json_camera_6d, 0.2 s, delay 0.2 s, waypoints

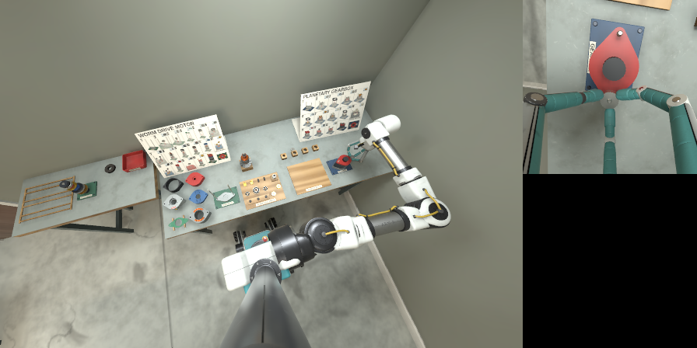R 530 -100 1009, 1 36 93, 9 -93 35, 20, tips 0 -17 198, 14 8 198, -14 8 198. Base. Camera 1009, -1 -36 -93
{"arm": {"position": [0.530, -0.100, 1.009], "rotation": [-0.996, -0.084, 0.040, 0.093, -0.931, 0.353], "gripper": 0.020, "thumb": [0.000, -0.017, 0.198], "index": [0.014, 0.008, 0.198], "middle": [-0.014, 0.008, 0.198]}, "base": [0.000, 0.000, 0.000]}

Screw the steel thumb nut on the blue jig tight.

{"arm": {"position": [0.529, -0.100, 1.010], "rotation": [-0.903, -0.400, 0.156, 0.429, -0.844, 0.321], "gripper": 0.006, "thumb": [0.000, -0.004, 0.194], "index": [-0.003, -0.002, 0.192], "middle": [0.001, -0.005, 0.192]}, "base": [0.000, 0.000, 0.000]}
